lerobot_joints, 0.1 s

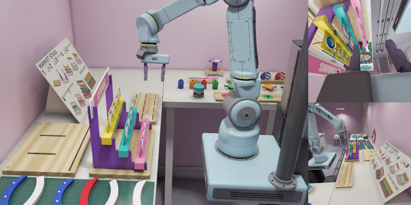R joints -5 3 -23 118 -3 75 41, 404 -54 1063, 3 27 -96, -100 -1 -3, 50. Torso joints 466. Base. Camera 308 1057 1498, 6 -90 -44, -100 -6 0
{"j1.pos": -4.9, "j2.pos": 2.8, "j3.pos": -23.2, "j4.pos": 118.3, "j5.pos": -2.7, "j6.pos": 75.1, "j7.pos": 41.0, "grip.pos": 69, "t1.pos": 465.9, "forward.pos": 0.0, "left.pos": 0.0, "turn_left.pos": 0.0}

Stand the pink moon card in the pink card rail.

{"j1.pos": -4.8, "j2.pos": -0.5, "j3.pos": -23.0, "j4.pos": 113.0, "j5.pos": -8.6, "j6.pos": 84.9, "j7.pos": 40.7, "grip.pos": 69, "t1.pos": 465.9, "forward.pos": 0.0, "left.pos": 0.1, "turn_left.pos": 0.0}
